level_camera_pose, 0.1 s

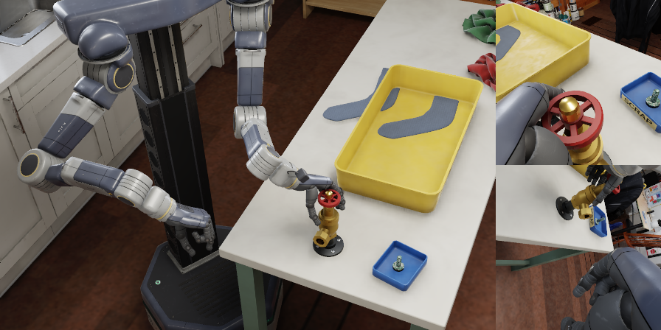R -201 1229 1065, 12 94 -32, 93 0 36, 15, tips 15 26 124, 15 68 126, 7 43 74, -10 40 66, -21 39 60. L 119 1277 1205, 29 89 -35, -78 1 -63, 66, tips 15 -7 124, 21 -87 126, 3 -87 125, -13 -88 122, -28 -90 109. Base. Camera 1405, -5 67 74, 100 7 0
R450807516512594468593500536015t500500500i500500500m500500500r500500500l500500500 L530819551529589465422501437066t500500500i500500500m500500500r500500500l500500500 B500500500

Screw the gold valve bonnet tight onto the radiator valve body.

L530821551542585468440500420060t500494500i500503500m501502500r500503500l500503501
